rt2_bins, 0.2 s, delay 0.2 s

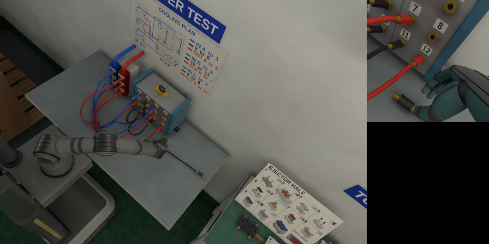R 513 -249 46, 5 27 -96, 100 5 7, 24, tips 12 21 105, 17 58 105, 3 58 105. Base. Camera -92 -570 1392, 50 19 -84, 61 -77 19

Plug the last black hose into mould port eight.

0 128 128 121 127 128 128 179 128 128 128 128 128 128 128 128 128 128 128 128
